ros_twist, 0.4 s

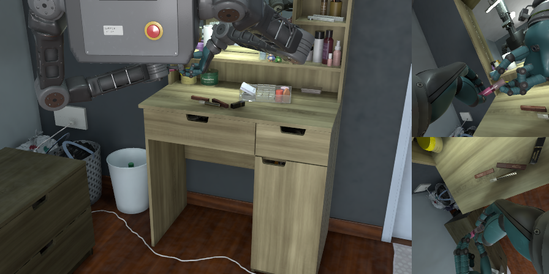R 514 -49 937, -13 98 -18, 24 -14 -96, 16, tips 14 33 123, 24 65 126, 6 64 125, -10 43 56. L 500 6 928, 71 -5 -70, -70 -21 -69, 9, tips 14 -35 124, 22 -59 125, 6 -59 125, -10 -43 56. Base. Camera -1292 -291 1417, 92 7 -40, 8 -100 0

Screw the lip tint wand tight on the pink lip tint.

right_twist: {linear: {x: 0.000, y: 0.000, z: 0.000}, angular: {x: 0.00, y: 0.00, z: 0.00}}
right_gripper: {position: 0.012}
right_thumb: {thumb_x: 0.003, thumb_y: 0.005, thumb_z: 0.002}
right_index: {index_x: 0.000, index_y: -0.012, index_z: 0.000}
right_middle: {middle_x: 0.002, middle_y: 0.002, middle_z: 0.003}
right_ring: {ring_x: 0.000, ring_y: -0.007, ring_z: 0.027}
left_twist: {linear: {x: 0.000, y: 0.000, z: 0.000}, angular: {x: 0.00, y: 0.00, z: 0.00}}
left_gripper: {position: 0.000}
left_thumb: {thumb_x: 0.000, thumb_y: 0.000, thumb_z: 0.000}
left_index: {index_x: 0.000, index_y: 0.000, index_z: 0.000}
left_middle: {middle_x: 0.000, middle_y: 0.000, middle_z: 0.000}
left_ring: {ring_x: 0.000, ring_y: 0.000, ring_z: 0.000}
cmd_vel: {linear: {x: 0.000, y: 0.000}, angular: {z: 0.000}}
